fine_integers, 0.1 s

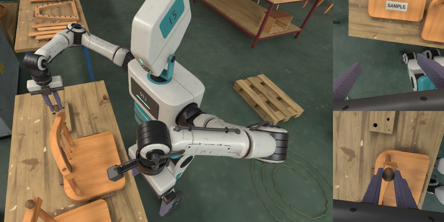R 443 -301 345, 0 0 -100, -96 28 0, 25. L 355 336 519, 0 0 -100, 0 -100 0, 128. Base. Camera 498 508 1111, -47 -48 -74, -78 62 9
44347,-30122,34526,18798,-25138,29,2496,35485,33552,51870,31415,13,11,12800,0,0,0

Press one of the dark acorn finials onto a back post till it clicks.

44496,-29380,34373,18809,-25123,34,73,35484,33552,51867,31414,14,9,12800,2,-1,0
